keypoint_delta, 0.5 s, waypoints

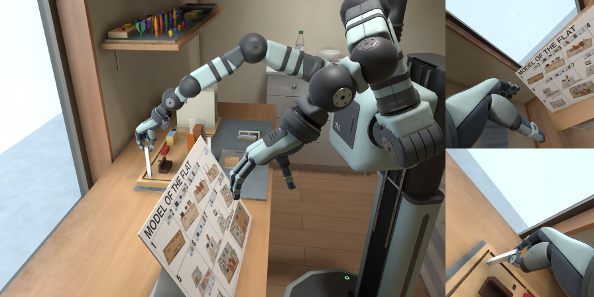R -260 560 1096, -2 100 1, -99 -2 16, 1, tips 14 30 104, 13 50 105, 5 37 55, -8 35 49. L 67 353 541, 0 100 0, 99 0 11, 81, tips 13 10 103, 18 -89 104, 3 -89 105, -11 -90 102. Base. Camera 1458, -1 46 89, 100 1 0

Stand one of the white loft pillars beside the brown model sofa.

R499509500506501499497501501t500499500i500501500m500500500r500500501 L500500500 B500500500
